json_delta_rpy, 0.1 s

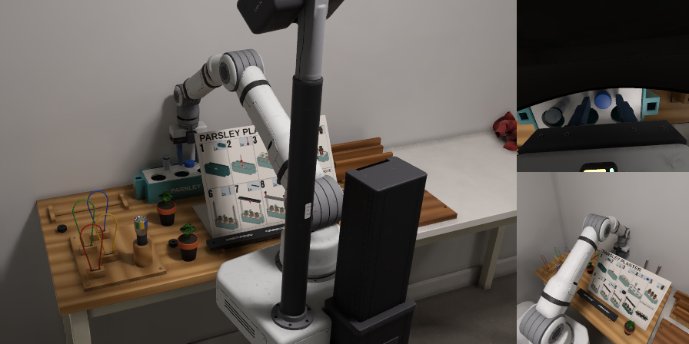R 732 -26 90, 1 0 -100, -18 -98 0, 47. Base. Camera -874 784 984, 74 -50 -46, -55 -84 3

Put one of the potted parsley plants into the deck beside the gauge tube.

{"arm": {"position": {"x": -1.8, "y": 4.8, "z": 19.3}}}
